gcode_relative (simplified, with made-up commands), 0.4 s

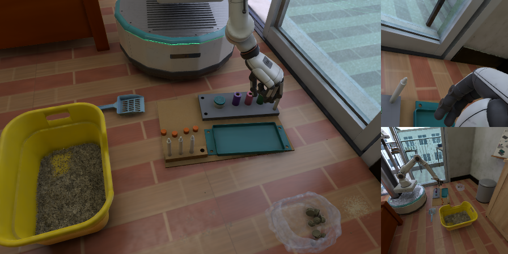R 600 267 187, 0 1 -100, 55 84 1, 26, tips 21 43 177, 34 90 178, 9 90 178, -14 58 92, -31 56 82. Base. Camera 1289 -137 895, -61 11 -78, 14 99 4

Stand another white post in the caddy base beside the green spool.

G91 G1 X38.3 Y-84.6 Z0.6 A0.2 B0.1 C-2.0 S26.3
M100 (ring) 0.0 -1.0 1.2
M100 (little) 0.9 -1.0 2.3
